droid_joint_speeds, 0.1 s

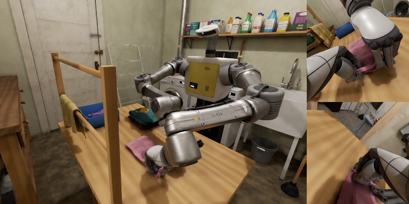R joints 76 12 -73 81 75 -51 -10, 615 223 820, 11 0 -99, 1 100 0, 8, tips 16 37 134, 25 61 136, 7 61 136, -11 61 131. L joints 73 47 -72 60 129 -74 -69, 705 223 819, -16 -7 -99, 0 100 -7, 10, tips 16 -36 134, 25 -63 135, 7 -61 134, -12 -64 131. Torso joints 636. Base. Camera 1026 521 1252, -63 -69 -34, -75 66 4

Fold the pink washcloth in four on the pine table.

[0.00, 0.00, 0.00, -0.01, 0.00, 0.00, 0.00, 1.00, 0.002, 0.012, 0.000, 0.001, -0.016, -0.001, 0.000, -0.011, 0.001, 0.000, -0.015, 0.000, 0.00, 0.00, 0.00, 0.03, 0.00, 0.02, 0.02, 0.96, 0.000, 0.000, 0.000, 0.000, 0.011, -0.008, 0.000, 0.013, -0.010, 0.000, 0.012, 0.000, 0.000, 0.000, 0.000, 0.00]
